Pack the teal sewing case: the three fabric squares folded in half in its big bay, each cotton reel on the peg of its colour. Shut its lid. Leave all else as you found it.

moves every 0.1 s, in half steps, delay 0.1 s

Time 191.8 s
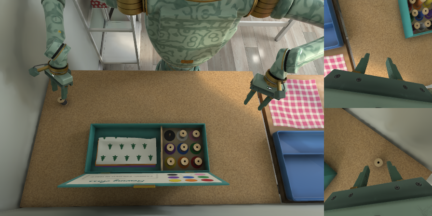C569 R394696339470588464423500563050e402633429 L599679323485593465408500540048e670624378

R490538493
R492530494
R496520495
R496516495
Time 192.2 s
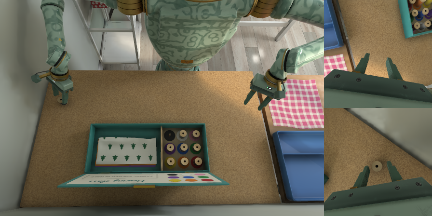C569 R392703337470588464423500563050e401633426 L599679323485593465409500540048e670624378

R497516497e494490487
R499510498
R500504500
hold
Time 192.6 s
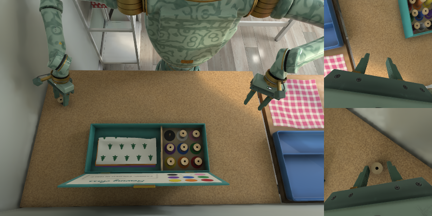C569 R391706336470588463423500563050e401632424 L599679323485593465408500540048e670624378

R498498501500500500486
hold
R501500502
hold
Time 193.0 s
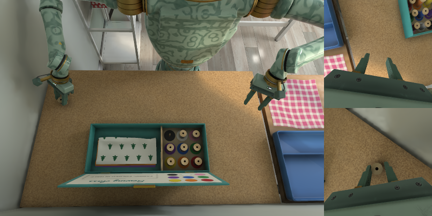C569 R391706336470588464423500563036e401632424 L599679323485593465408500540048e670624378

hold
R500498500500500500487
hold
hold
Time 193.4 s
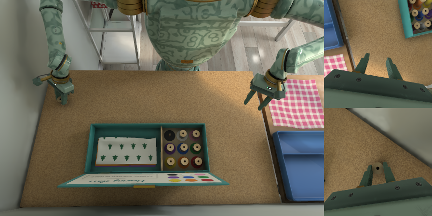C569 R391706336470588464423500563029e401632424 L599679323485593465408500540048e670624378

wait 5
R500488500
R500476500
R501472502
R500470500
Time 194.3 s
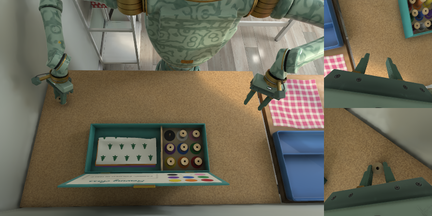C569 R391703336470588464423500563029e401632425 L599679323485593465408500540048e670624378

R507462496500498500500
R512458492502496499500
R514454492500496500500
R518454489500494500500
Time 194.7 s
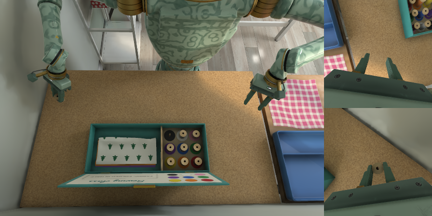C569 R393695335471588463421500562029e401630426 L599679323485593465408500540048e670624378

R533462476500492500500
R549470461500490500500e489500462
R558474454500488500500
R562476455500488500500
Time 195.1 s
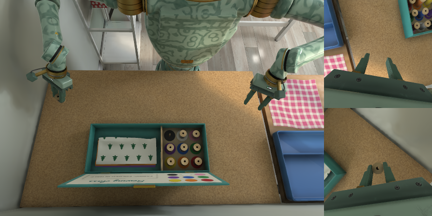C569 R401687329473588461418500557029e399629419 L599679323485593465408500540048e670624378

R575484458500486500500
R591492461500482500500
R599496461499478498500
R599498461499478498500
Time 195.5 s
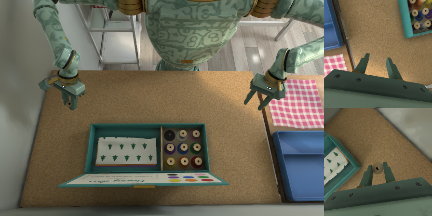C569 R419684320478588459411499546029e398627405 L599679323485593465408500540048e670624378

R600500463499478498500
R600498463500480500500
R600498463500480500500
R598498464499478498500e523484412
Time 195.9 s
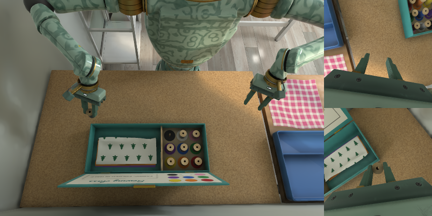C569 R441684311484588456405499532029e400625385 L599679323485593465408500540048e670624378

R605498474499478498500
R610498485500480500500
R612500493500480500500
R612500493499482498500
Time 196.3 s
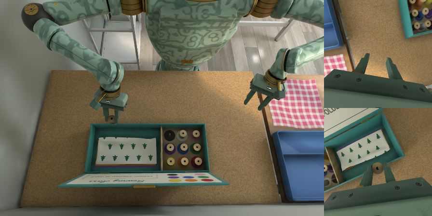C569 R464684306491588454401499517029e408622366 L599679323485593465408500540048e670624378

R610500491499482498500e561490414
R612500491500480500500
R612500491500480500500
R608502492499482498500
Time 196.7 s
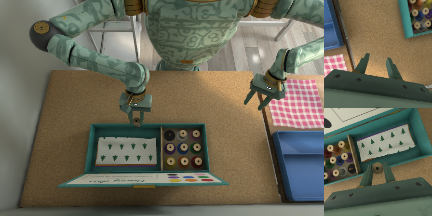C569 R488684304498588453400499503029e423621347 L599679323485593465408500540048e670624378

R588508489499486498500
R566514485499488498500
R558516483499490498500
R553516483498492501500
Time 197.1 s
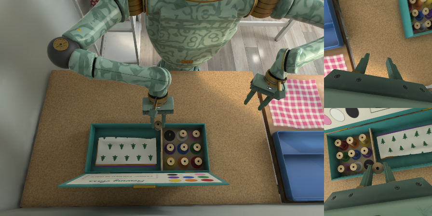C569 R506687302503589454400500493029e436623338 L599679323485593465408500540048e670624378

R540518488
R525520493e525508486
R519520494e520508490
R517520495e517514493
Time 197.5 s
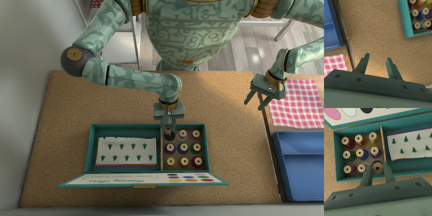C569 R515691299504588453400499490029e443625334 L599679323485593465408500540048e670624378

R510520499e509514495
R504518501e503508497
R501518502
R498514501
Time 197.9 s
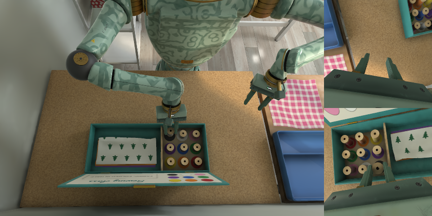C569 R517695298504588453401499490029e445628333 L599680323485593465408500540048e670624378

R498510501
hold
hold
hold
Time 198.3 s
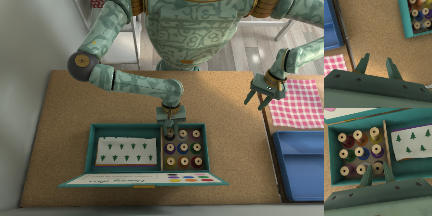C569 R516697298504588453400499490029e445629333 L599679323485593465408500540048e670624378

hold
R499500498
R499506498
R500510500
R501510502
R501510502
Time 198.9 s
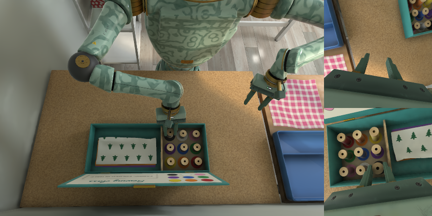C569 R516699298504588453400499490029e445630333 L599679323485593465408500540048e670624378

R501510502
R501510502
R500512500
R500512500
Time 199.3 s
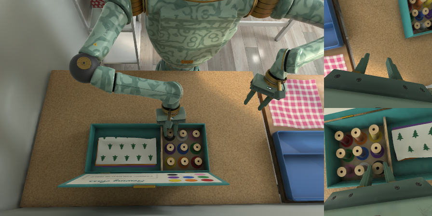C569 R517701298504588453400499490029e445632333 L599679323485593465408500540048e670624378

R499512502
R499510502
R500506500
hold
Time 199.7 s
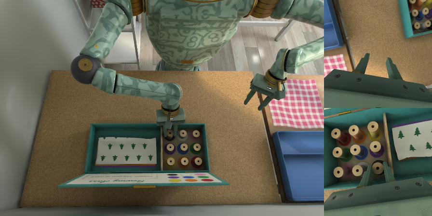C569 R516704298504588453400499490029e446633333 L599679323485593465408500540048e670624378

hold
hold
R501498502500498500510
hold
hold
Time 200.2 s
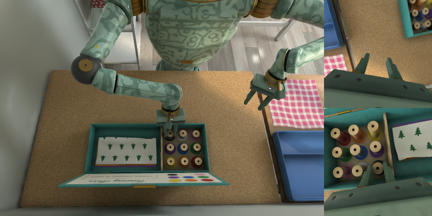C569 R517704298504588453401499489039e446633333 L599679323485593465408500540048e670624378

hold
R499492502
R498478507
R498468509
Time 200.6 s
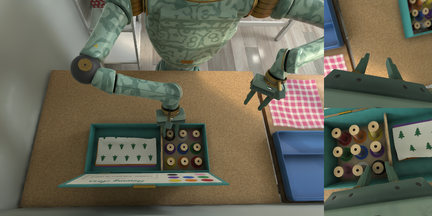C569 R517702299505588453401499489039e445632333 L599679323485593465408500540048e670624378

R499464511
R498472509
hold
R500496500
